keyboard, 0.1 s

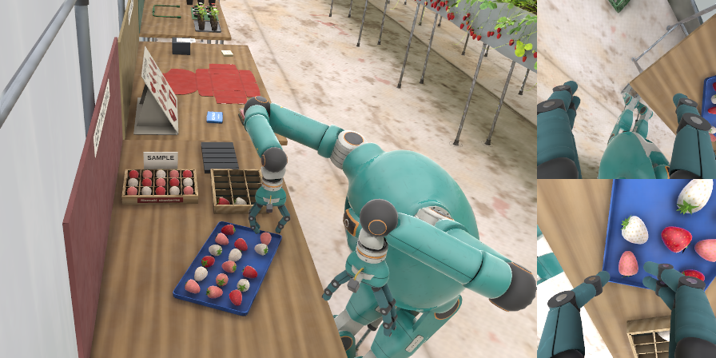R 80 966 1392, 0 100 0, -100 0 1, 46, tips 0 -32 146, 12 31 147, -12 31 147. L 257 802 876, 0 100 0, -82 0 57, 126, tips 0 75 145, 12 -74 147, -12 -74 147. Camera 1027, 4 50 87, 100 -8 0

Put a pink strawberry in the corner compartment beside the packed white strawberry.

R> f7 x10 thumb 0 1 0 index 0 -1 0
